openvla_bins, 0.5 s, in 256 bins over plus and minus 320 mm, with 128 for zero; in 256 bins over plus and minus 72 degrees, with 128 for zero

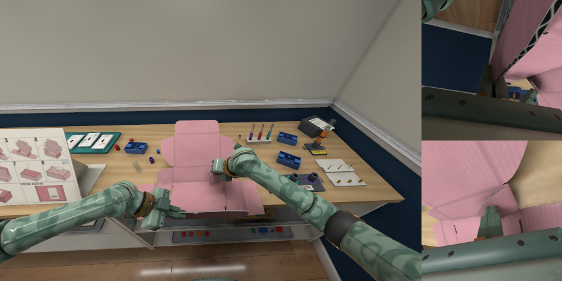R 22 137 603, -39 34 85, 91 28 30, 0. L -100 257 487, 71 49 51, -4 -70 72, 3. Base. Head -2 43. Camera 571, 0 -73 -68

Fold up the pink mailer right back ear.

126 133 122 123 124 129 0 128 128 128 128 128 128 0 128 128 128 128 128
